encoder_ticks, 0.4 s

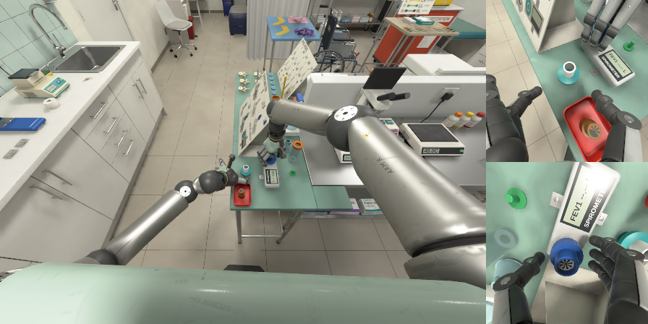R joints 83 1 -127 41 -59 22 21, 663 -115 69, 0 0 -100, -46 89 0, 71, tips 0 -45 144, 23 43 146, 0 44 146, -23 43 146. L joints 10 26 -38 107 -21 -51 131, 554 44 87, 61 -35 -71, -50 -87 1, 79, tips 0 49 145, 23 -103 129, 0 -48 147, -23 -103 129. Torso joints 892. Base. Camera 129 4 759, 59 2 -81, 4 -100 0
2997,2064,607,2515,1381,2295,2285,71,0,-45,144,23,43,146,0,44,146,-23,43,146,2158,2340,1620,3267,1804,1469,3540,79,0,49,145,23,-103,129,0,-48,147,-23,-103,129,892,0,0,2048

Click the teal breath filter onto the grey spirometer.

3006,2072,595,2535,1397,2301,1724,71,0,-45,145,23,42,146,0,44,146,-23,43,146,2198,2300,1585,3159,1856,1516,3495,80,0,50,145,23,-103,129,0,-48,147,-23,-103,129,891,0,0,2048
